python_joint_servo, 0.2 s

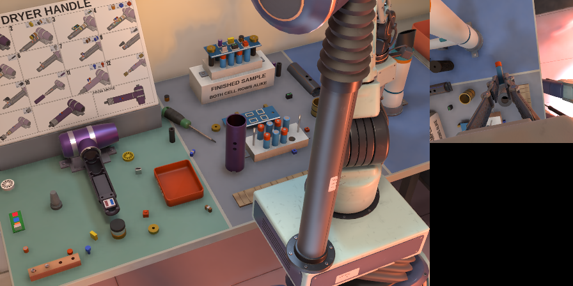R joints 15 27 -28 127 16 22 31, 324 -289 106, 2 -16 -99, -100 -8 -1, 16. Torso joints 346. Base. Camera -633 562 1125, 67 -29 -68, -39 -92 0
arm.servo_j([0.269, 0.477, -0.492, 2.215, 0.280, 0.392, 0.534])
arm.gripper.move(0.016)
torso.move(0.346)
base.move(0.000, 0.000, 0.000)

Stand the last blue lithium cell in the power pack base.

arm.servo_j([0.321, 0.460, -0.467, 2.148, 0.336, 0.582, 0.550])
arm.gripper.move(0.000)
